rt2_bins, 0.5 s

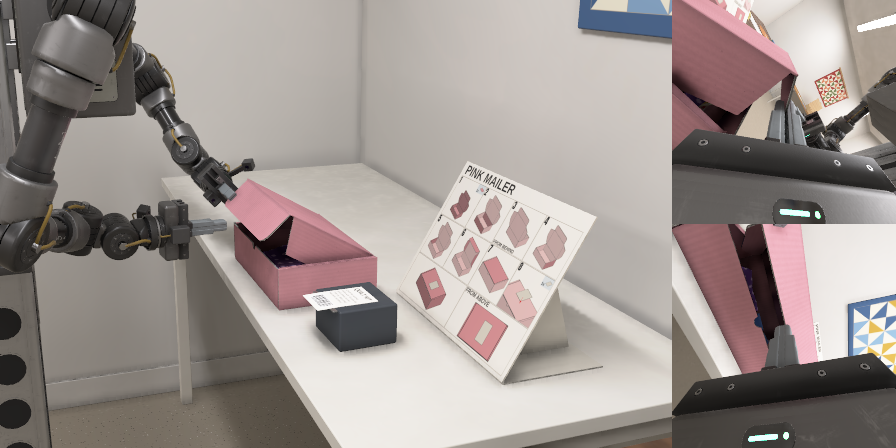R 302 -12 915, 99 15 -3, 3 0 100, 0. L 363 129 932, 3 -100 0, -66 -2 75, 2. Base. Camera -32 -1623 1412, 33 90 -29, 94 -34 1

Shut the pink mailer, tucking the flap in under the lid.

0 128 128 128 128 128 128 255 132 128 125 130 96 126 248 128 128 128
